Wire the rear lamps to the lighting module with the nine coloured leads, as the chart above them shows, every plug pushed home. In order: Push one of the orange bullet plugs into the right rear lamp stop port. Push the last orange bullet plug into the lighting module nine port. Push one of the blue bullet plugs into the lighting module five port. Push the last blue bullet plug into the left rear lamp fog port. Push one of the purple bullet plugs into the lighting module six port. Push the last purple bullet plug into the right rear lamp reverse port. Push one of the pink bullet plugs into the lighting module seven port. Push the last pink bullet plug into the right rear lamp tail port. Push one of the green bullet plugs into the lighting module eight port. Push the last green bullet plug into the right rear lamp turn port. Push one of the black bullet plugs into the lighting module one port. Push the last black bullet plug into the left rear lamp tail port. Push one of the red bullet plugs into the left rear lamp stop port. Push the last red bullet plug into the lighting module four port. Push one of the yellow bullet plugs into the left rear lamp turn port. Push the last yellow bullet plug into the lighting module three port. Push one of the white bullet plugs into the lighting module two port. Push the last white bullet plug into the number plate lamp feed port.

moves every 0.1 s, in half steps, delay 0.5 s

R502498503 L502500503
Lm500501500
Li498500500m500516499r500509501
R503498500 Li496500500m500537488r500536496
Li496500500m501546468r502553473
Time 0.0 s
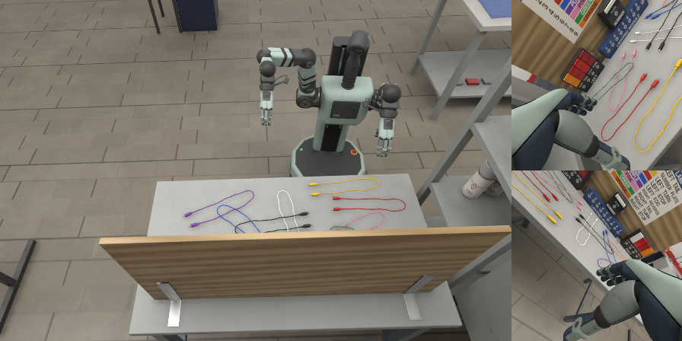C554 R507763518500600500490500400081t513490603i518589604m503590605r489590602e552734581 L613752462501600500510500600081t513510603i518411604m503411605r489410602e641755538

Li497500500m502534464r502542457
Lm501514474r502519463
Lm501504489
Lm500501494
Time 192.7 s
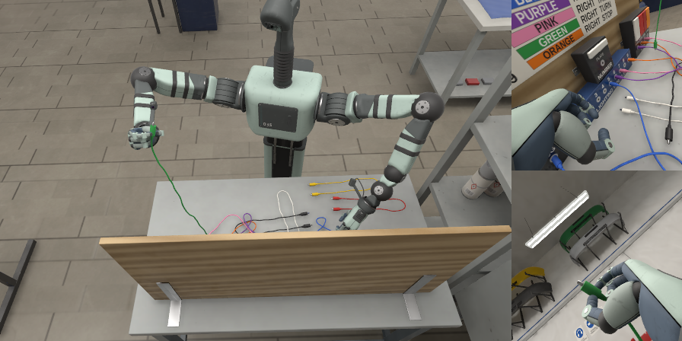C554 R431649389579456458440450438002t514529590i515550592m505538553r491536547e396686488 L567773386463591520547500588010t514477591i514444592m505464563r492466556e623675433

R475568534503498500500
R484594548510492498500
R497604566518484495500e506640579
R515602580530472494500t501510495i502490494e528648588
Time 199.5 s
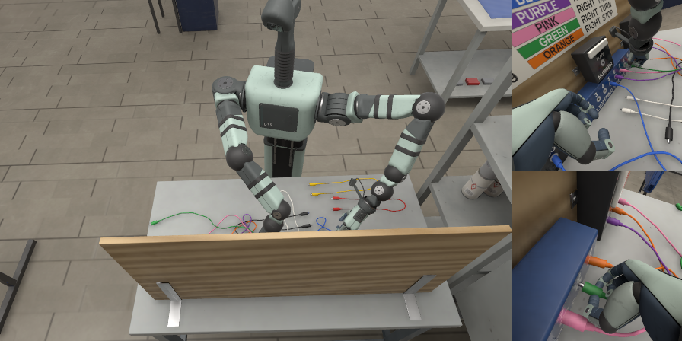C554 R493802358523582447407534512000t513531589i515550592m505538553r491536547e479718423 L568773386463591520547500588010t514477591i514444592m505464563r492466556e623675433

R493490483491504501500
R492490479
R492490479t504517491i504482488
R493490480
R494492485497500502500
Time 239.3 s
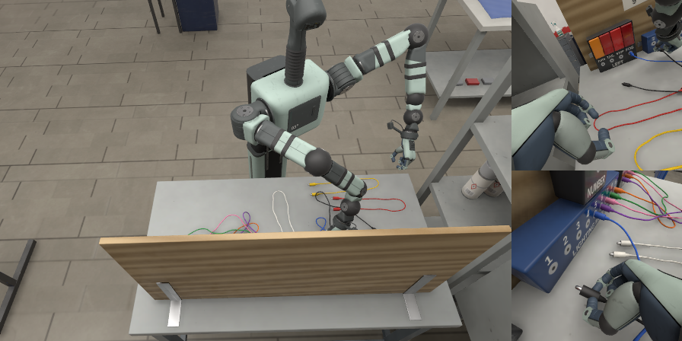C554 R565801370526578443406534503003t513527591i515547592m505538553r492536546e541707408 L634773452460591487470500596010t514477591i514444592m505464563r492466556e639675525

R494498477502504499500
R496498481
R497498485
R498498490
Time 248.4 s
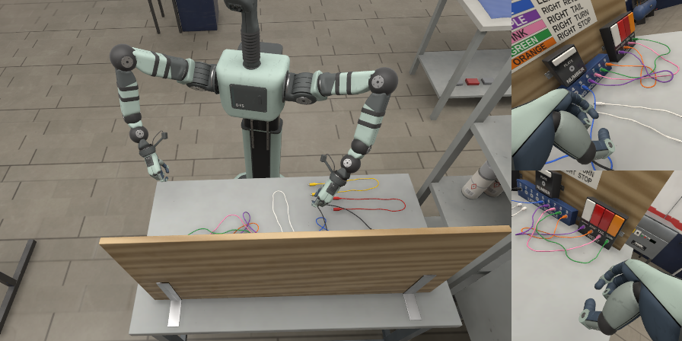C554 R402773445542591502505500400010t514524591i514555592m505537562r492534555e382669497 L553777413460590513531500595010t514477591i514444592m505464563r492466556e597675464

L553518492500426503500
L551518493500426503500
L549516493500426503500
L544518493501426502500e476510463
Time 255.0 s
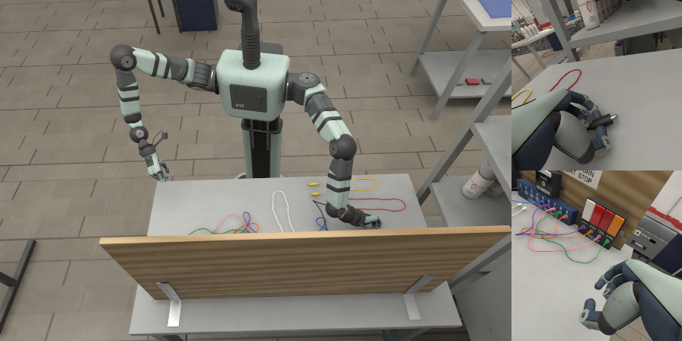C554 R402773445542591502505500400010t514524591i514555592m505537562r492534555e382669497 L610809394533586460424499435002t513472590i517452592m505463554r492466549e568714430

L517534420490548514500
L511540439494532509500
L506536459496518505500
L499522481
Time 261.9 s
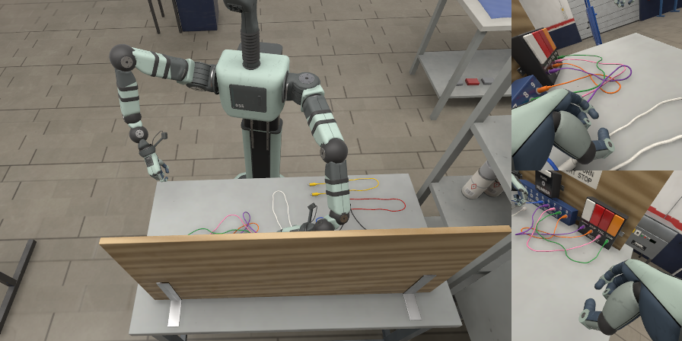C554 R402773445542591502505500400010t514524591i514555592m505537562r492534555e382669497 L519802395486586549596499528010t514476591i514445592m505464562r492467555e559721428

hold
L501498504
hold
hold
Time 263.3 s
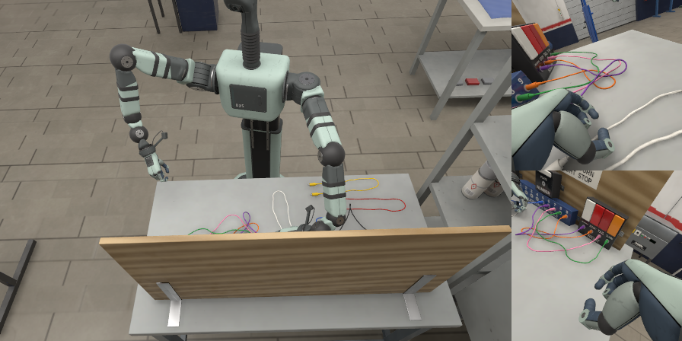C554 R402773445542591502505500400010t514524591i514555592m505537562r492534555e382669497 L518806396487586550596500526010t514476591i514445592m505464562r492467555e558723428

L499506506
L501508504500500500500
L502508503
L501510504
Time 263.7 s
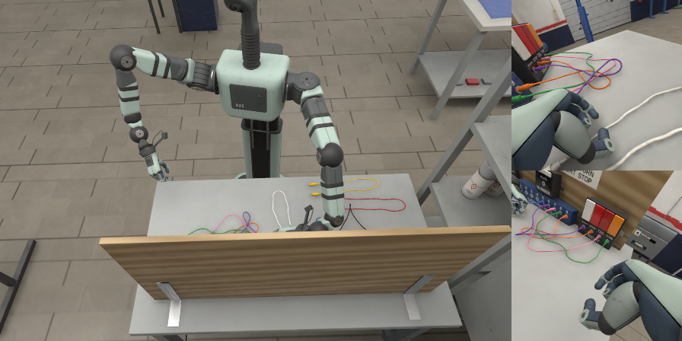C554 R402773445542591502505500400010t514524591i514555592m505537562r492534555e382669497 L517807398489586550597500522010t514476591i514445592m505464562r492467555e557724428

L501510504
L501508504
L501508504
L501508504
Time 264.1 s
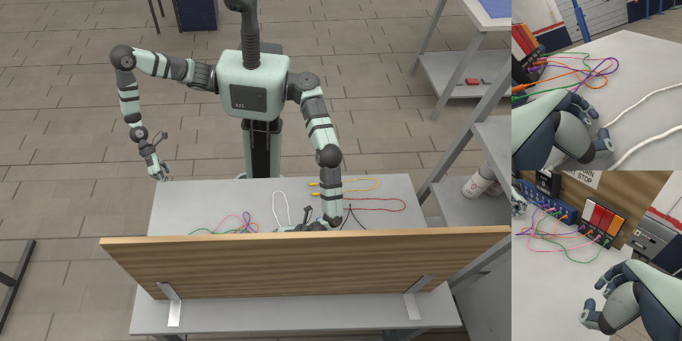C554 R402773445542591502505500400010t514524591i514555592m505537562r492534555e382669497 L517809399489586550598500521010t514476591i514445592m505464562r492467555e556726428

L501498504
hold
hold
hold
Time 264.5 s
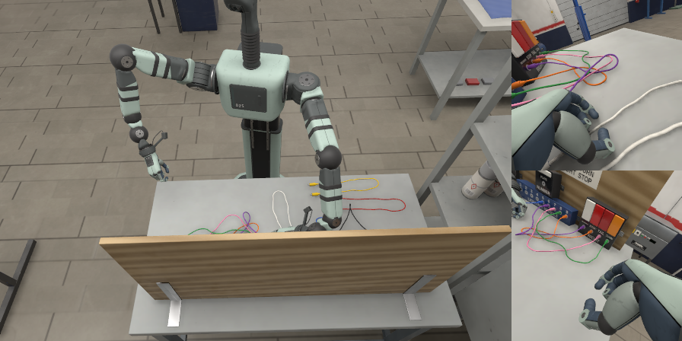C554 R402773445542591502505500400010t514524591i514555592m505537562r492534555e382669497 L517811399489586550598500522009t515476590i514445592m505464562r492467555e556728429

hold
hold
Lt500497500i500504500
Lt500496500i501505500
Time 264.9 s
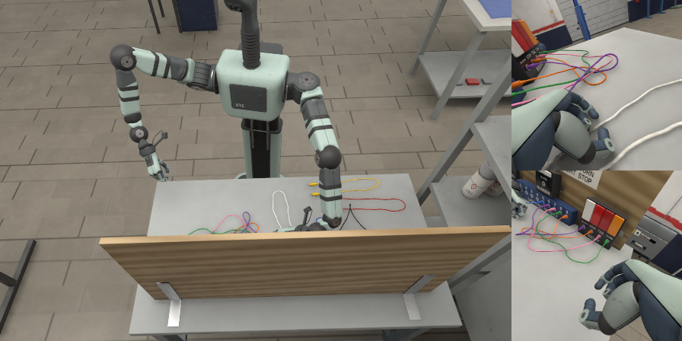C554 R402773445542591502505500400010t514524591i514555592m505537562r492534555e382669497 L517811399489586550598500521010t515476590i514445592m505464562r492467555e556728429

Lt500496500i501505500
Li501505500
Lt500498500i501505500
Li500505500
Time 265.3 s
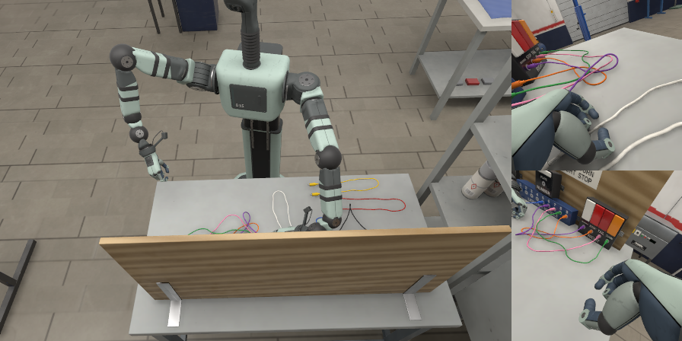C554 R402773445542591502505500400010t514523591i514555592m505537562r492534555e382669497 L517811399489586550598500521009t515476590i514445592m505464562r492467555e556728429

Lt499497500i500505500
Lt499496500i500504499
Lt500496500i501505499
Lt500496500i501505499
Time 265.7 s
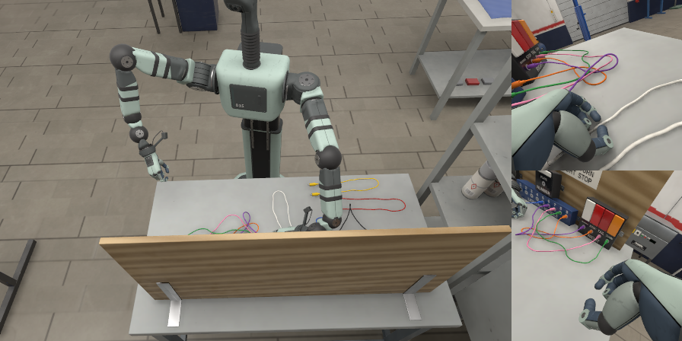C554 R402773445542591502505500400010t514524591i514555592m505537562r492534555e382669497 L517811399489586550598500521001t515472591i516452592m505464562r492467555e556728429

Lt500496500
Lt500498499i500502499
Lt500495497i500505496m500500499r500499499
Lt501493496i501506495m500500497r500500497
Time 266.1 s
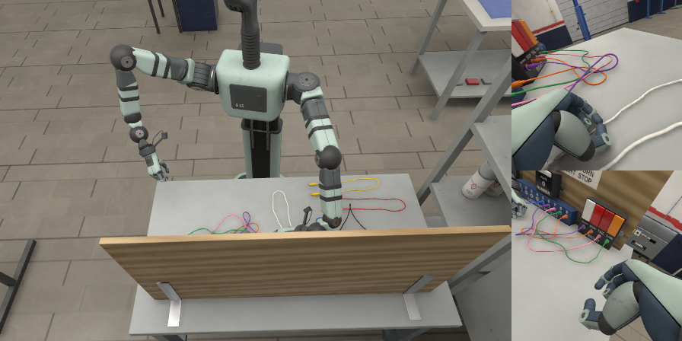C554 R402773445542591502505500400010t514524591i514555592m505537562r492534555e382669497 L517811399489586550598500521000t515469591i516457592m505464562r492467555e556728429

hold
Lm500500497r500500498
Lm500500497r500500498
L499498506r500500498
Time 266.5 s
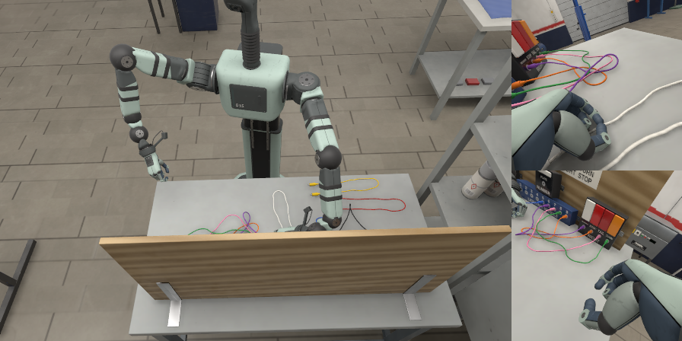C554 R402773445542591502505500400010t514524591i514555592m505537562r492534555e382669497 L517811399489586550598500522000t514469591i516458592m505464562r492466555e556728429

L492490520m500500497r500500498
L484480536r500500498
L475478554t500494497i501506496m500500497r500500498
L469486568t501496498i501504497m500499498r500499498
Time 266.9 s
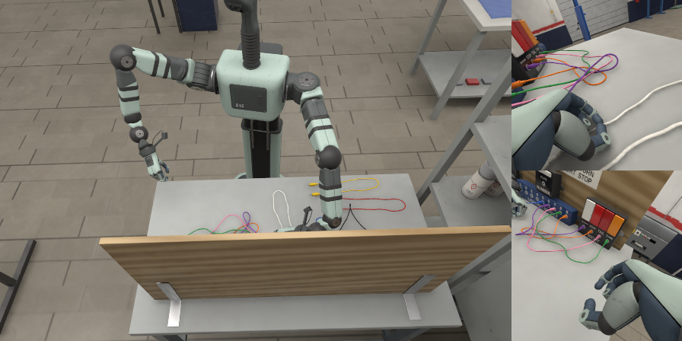C554 R402773445542591502505500400010t514524591i514555592m505537562r492534555e382669497 L517811399489586550598500522000t515468591i516458592m505464559r492466552e556728429

L467492575m500499500r500499500
L468496573m500500502
L475504562t500496498
L482512547r500500501
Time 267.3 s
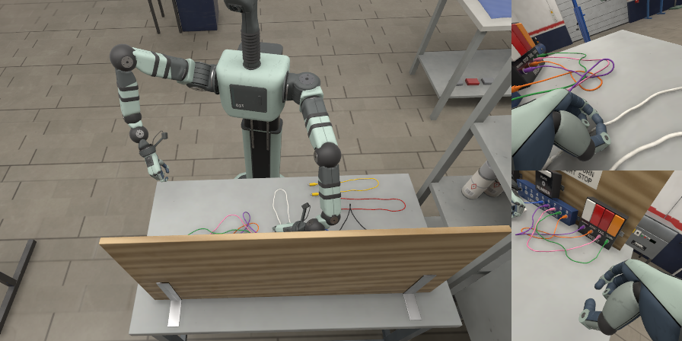C554 R402773445542591502505500400010t514524591i514555592m505537562r492534555e382669497 L514809405489586550598500522000t514469591i516458592m506463555r492466550e553718426

L492510527m500500501
L498504511r500500501
hold
hold
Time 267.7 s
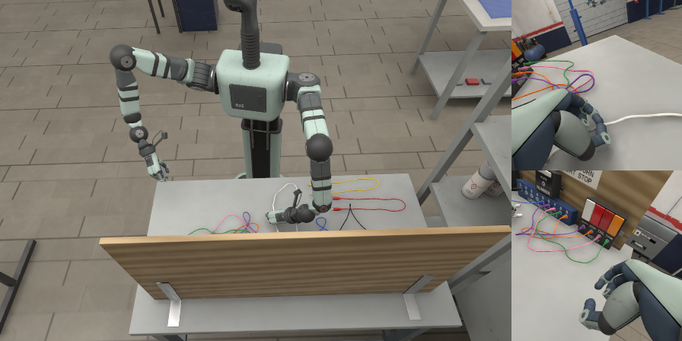C554 R402773445542591502505500400010t514524591i514555592m505537562r492534555e382669497 L507808419489586550598500522000t515469591i516457592m506463556r492465549e544709425

hold
hold
hold
hold
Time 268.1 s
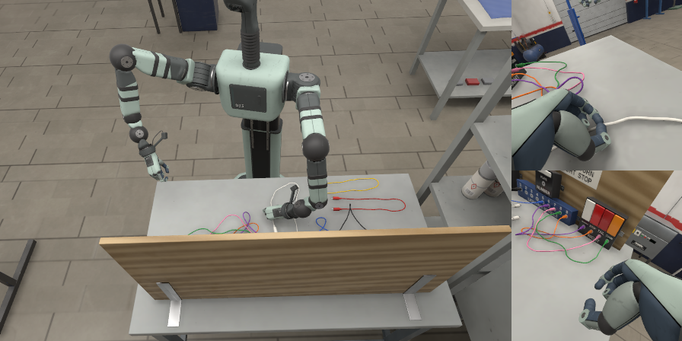C554 R402773445542591502505500400010t514524591i514555592m505537562r492534555e382669497 L506810423489586550598500521000t515469591i516457592m506463557r492465550e543709425

hold
Lt500497498i500503498m500500501
Lt500501499i499497499m500500503r500500502
Lt500506500i499490500m500500504r500501504
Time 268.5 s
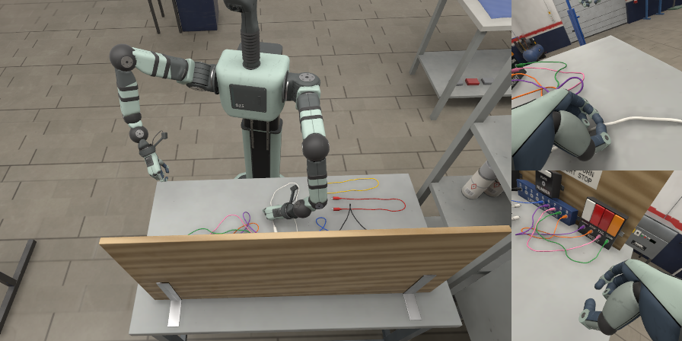C554 R402773445542591502505500400010t514524591i514555592m505537562r492534555e382669497 L506810423489586550598500521000t515469591i516457592m506463557r492465550e543709425

Lt500508501i499488500m500500504r500501504
Lt500507500i499491500
hold
Lr500500501
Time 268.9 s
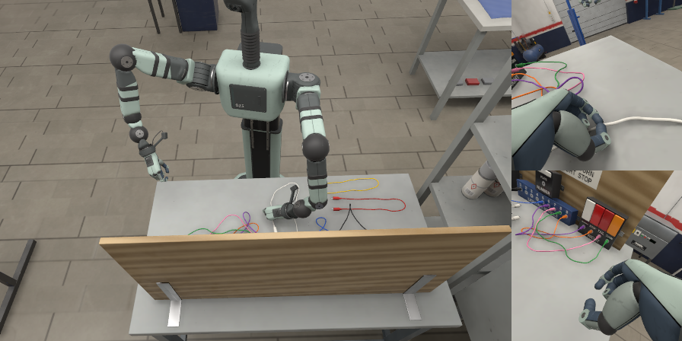C554 R402773445542591502505500400010t514524591i514555592m505537562r492534555e382669497 L506810423489586550598500521000t514469591i516457592m506463557r492465551e543709425

hold
hold
hold
L503496500
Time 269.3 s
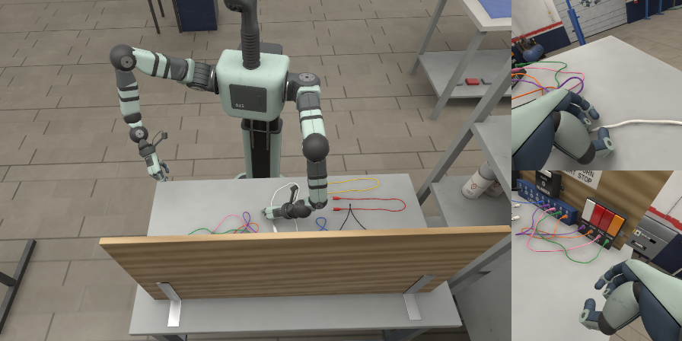C554 R402773445542591502505500400010t514524591i514555592m505537562r492534555e382669497 L506810422489586550598500521009t514476591i515446591m506463562r492466555e543709425

L503488500
L503480500
L502476499
L502476499
L502476499
L503478500
L503478500
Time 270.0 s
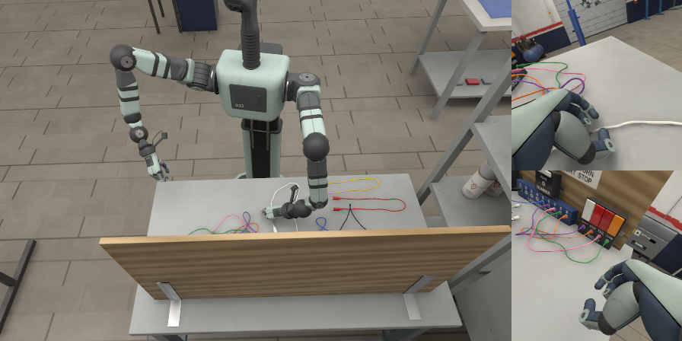C554 R402773445542591502505500400010t514524591i514555592m505537562r492534555e382669497 L506808422489586550598500522010t515477590i515445591m506463562r492466556e543708425

L503480500
hold
hold
hold
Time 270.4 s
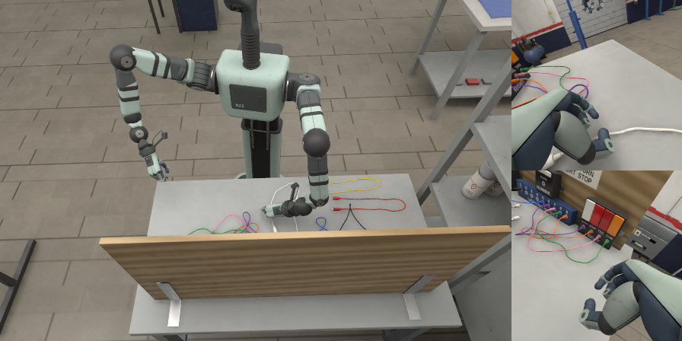C554 R402773445542591502505500400010t514523591i514555592m505537562r492534555e382669497 L506803422489586550598500522010t515477590i515445591m506463562r492466556e543703426

L501474502501488502500
L503448500501474502500
L504434502500464500500
L505438507500462500500
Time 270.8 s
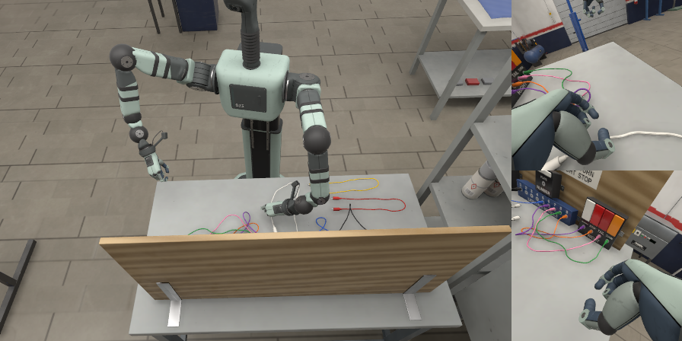C554 R402773445542591502505500400010t514524591i514555592m505537562r492534555e382669497 L507801421489586550598500522010t515477590i515445591m506463562r492466556e543700426

L503446505501470502500
L502458503501480502500
L503476500500490500500
hold
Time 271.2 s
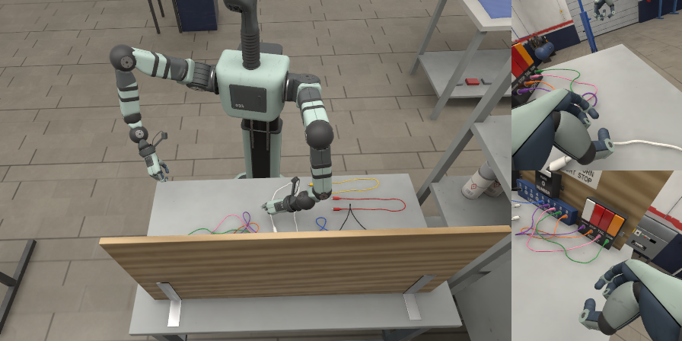C554 R402773445542591502505500400010t514524591i514555592m505537562r492534555e382669497 L507792421482586548593500536010t515477590i515445591m506463562r492466556e545691428

L501498502
hold
B500500501
B503501511
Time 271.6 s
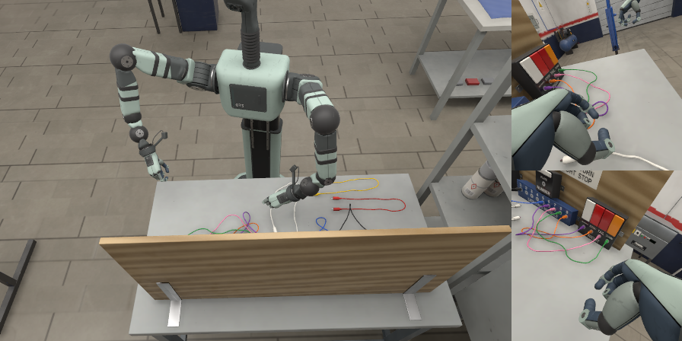C554 R402773445542591502505500400010t514524591i514555592m505537562r492534555e382669497 L507784421474586544586500551010t515477590i515445591m506463562r492466556e548682431

B508503528
B513505546
B516506557
B517506559
B515505552
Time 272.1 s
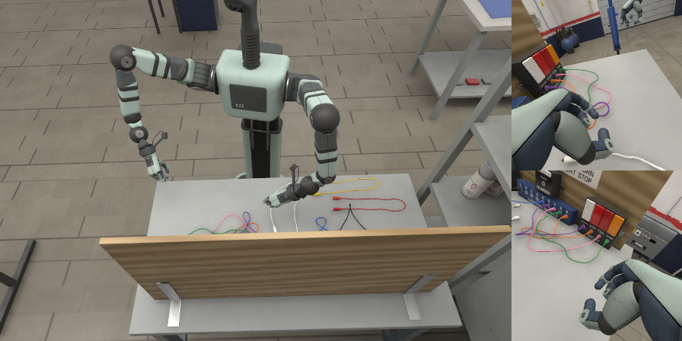C554 R402773444542591502505500400010t514523591i514555592m505537562r492534555e382669495 L507783421474586544586500551010t515477590i515445591m506463562r492466556e548682431

B510504538
B505502519
hold
hold
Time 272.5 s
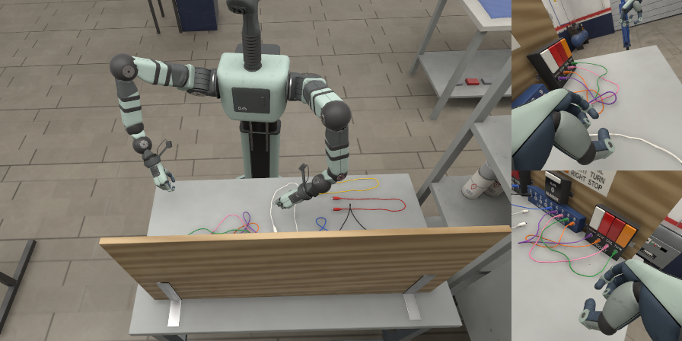C554 R412773430542591507516500401010t514524591i514555592m505537562r492534555e387669479 L519783419469586541579500561010t515477590i515445591m506463562r492466556e559682433

hold
hold
hold
hold
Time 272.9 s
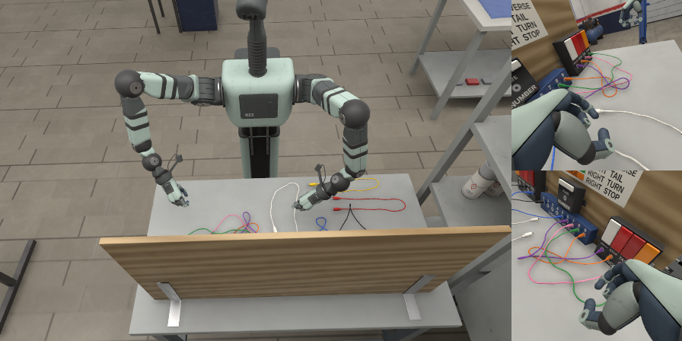C554 R426773416540591512527500404010t514524591i514555592m505537562r492534555e394669463 L533784417464586537572500569010t515477590i515445591m506463562r492466556e570681437

hold
hold
hold
hold
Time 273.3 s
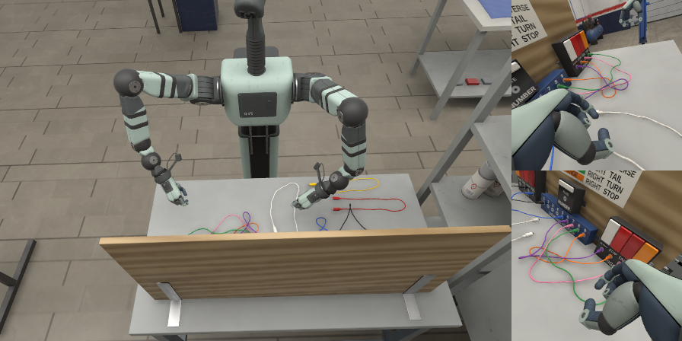C554 R425773417541591511527500404010t514524591i514555592m505537562r492534555e394669463 L532783418464586537572500569010t515477590i515445591m506463562r492466556e570682436

L533506506500496500500
L568514511500488500500
L601520515500472500500
L617522518500458500500
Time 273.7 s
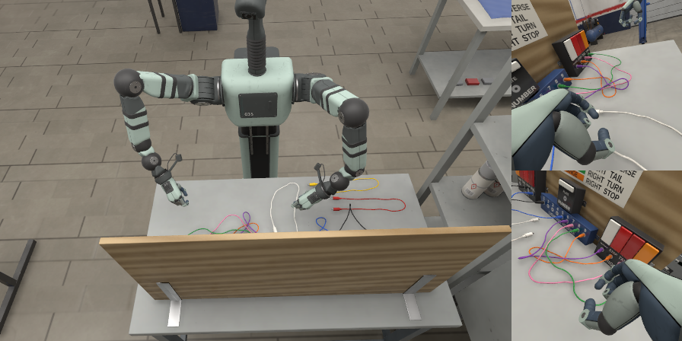C554 R425773417541591511527500404010t514524591i514555592m505537562r492534555e394669463 L532783418464586537572500569010t515477590i515445591m506463562r492466556e570682436

L624524520500446500500
L624526520500442500500
L619530519500442500500
L613534518500446500500
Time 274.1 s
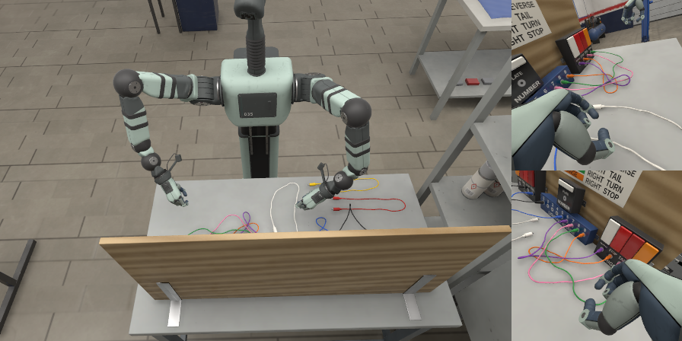C554 R424774416541591511527500404010t514524591i514555592m505537562r492534555e394669463 L538785418463586536570500572010t515477590i515445591m506463562r492466556e574683437

L589546516500454500500
L564554511500464500500
L532554507500480500500
L508546504
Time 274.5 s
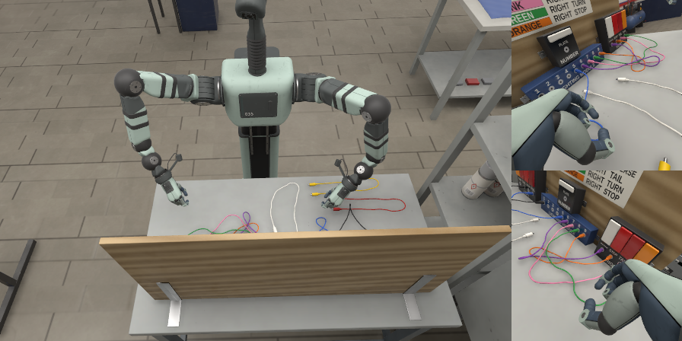C554 R425773417541591511527500404010t514524591i514555592m505537562r492534555e394669463 L563790421453586521540500591010t515477590i515445591m506463562r492466556e592687446

L497528502
L497510502m499500501
hold
hold
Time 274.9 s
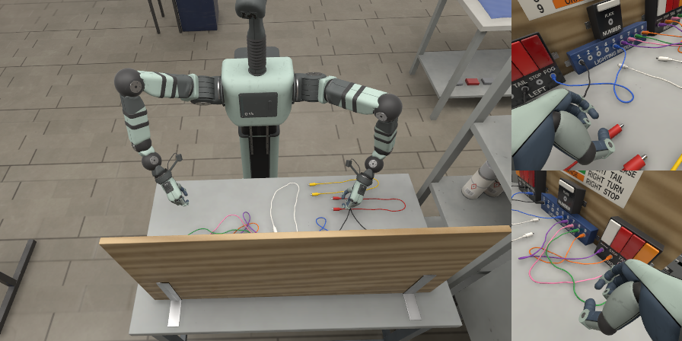C554 R425773417541591511527500404010t514524591i514555592m505537562r492534555e394669463 L582799424448586505508500600010t515477590i515445591m506463562r492466556e605696455

hold
Lt500499500i500501500
L496500501500498500500
L492504499500496500500t500497499i500503499m501500499r500500499
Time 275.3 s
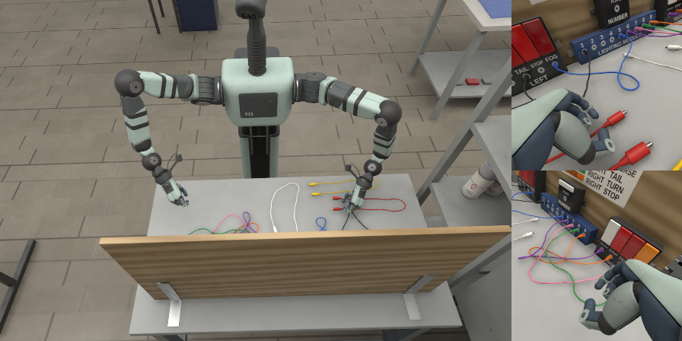C554 R425773417541591511527500404010t514524591i514555592m505537562r492534555e394669463 L583806424448586503506500600010t515477590i515445591m505463562r492466556e606702455

L489506498500494500500t500498500i500502500m501500500r500499500
L489504498500494500500t500499500i500501500r500499500
L490504500500496500500t500501501r500500501
L490504500500496500500t500501500r500501500
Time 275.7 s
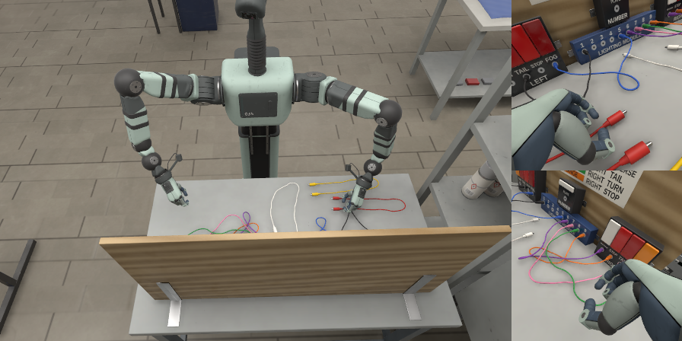C554 R425773417541591511527500404010t514524591i514555592m505537562r492534555e394669463 L583806424449586503505500600009t515476590i515445591m505463563r492466556e606702455

L490506500500494500500t500498499i500503499m500500499r500500499
L489504498500494500500t500499500i500501500m499500500r500500499
L490504500499494498500t500498500i500501500
L489504498t500500501i500499501r500500501
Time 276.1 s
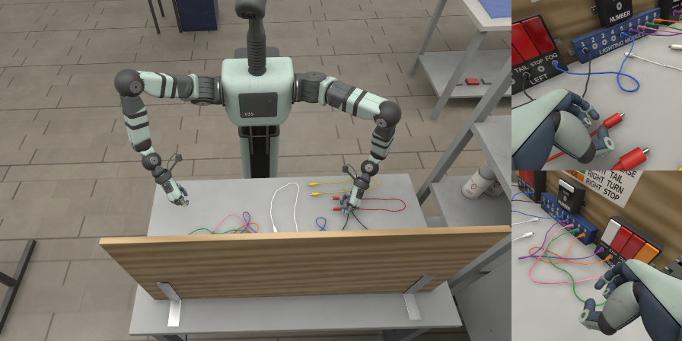C554 R425773417541591511527500404010t514524591i514555592m505537562r492534555e394669463 L580807423448586501501500600007t515475590i515447591m506463562r492466555e606703455

L492506499498496501500
L494506499
L498508501500498500500
L498508501
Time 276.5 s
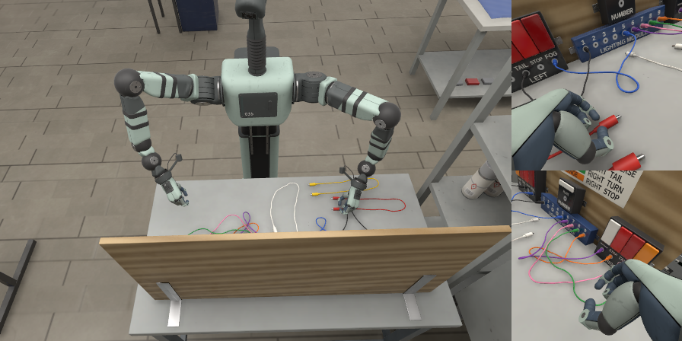C554 R425773417541591511527500404010t514524591i514555592m505537562r492534555e394669463 L578808423449586499497500600005t515474590i515448591m505463562r492466555e606704454

L498508501
L500510503
L500510503
L500498503
